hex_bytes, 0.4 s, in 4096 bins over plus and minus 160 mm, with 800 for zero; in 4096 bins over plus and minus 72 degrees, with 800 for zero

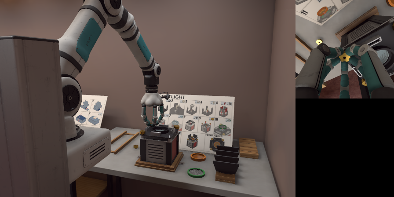R 16 303 1070, 0 100 -1, -32 -1 -95, 19, tips 0 -18 145, 16 -6 145, 10 14 146, -10 14 146, -17 -5 145. Base. Camera 1262, 0 17 99, 100 1 0

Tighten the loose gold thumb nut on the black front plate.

8008047F47FE8007F2F4F80070488C9577878E48E29108E871793290C69B7B38E8800800800
